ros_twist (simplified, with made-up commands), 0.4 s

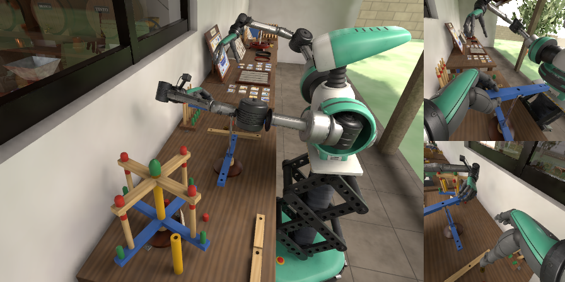R 500 -256 419, -20 36 -91, 79 61 7, 96, tips 15 -12 123, 21 106 124, 4 106 125, -13 107 122, -28 104 102. L 507 64 320, -74 -13 -66, 0 98 -19, 18, tips 16 -32 124, 21 -60 124, 3 -70 126, -13 -67 122, -27 -64 109. Base. Camera 317 978 774, 17 -81 -56, -98 -22 2

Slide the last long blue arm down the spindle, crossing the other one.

right_twist: {linear: {x: 0.000, y: 0.000, z: 0.000}, angular: {x: 0.00, y: 0.00, z: 0.00}}
right_gripper: {position: 0.096}
right_thumb: {thumb_x: 0.000, thumb_y: 0.000, thumb_z: 0.000}
right_index: {index_x: 0.000, index_y: 0.000, index_z: 0.000}
right_middle: {middle_x: 0.000, middle_y: 0.000, middle_z: 0.000}
right_ring: {ring_x: 0.000, ring_y: 0.000, ring_z: 0.000}
right_little: {little_x: 0.000, little_y: 0.000, little_z: 0.000}
left_twist: {linear: {x: 0.000, y: -0.001, z: 0.000}, angular: {x: 0.01, y: 0.02, z: 0.00}}
left_gripper: {position: 0.001}
left_thumb: {thumb_x: 0.007, thumb_y: -0.038, thumb_z: -0.017}
left_index: {index_x: 0.001, index_y: 0.015, index_z: -0.004}
left_middle: {middle_x: 0.002, middle_y: 0.010, middle_z: -0.004}
left_ring: {ring_x: 0.002, ring_y: 0.004, ring_z: -0.002}
left_little: {little_x: 0.000, little_y: 0.002, little_z: 0.000}
cmd_vel: {linear: {x: 0.000, y: 0.000}, angular: {z: 0.000}}
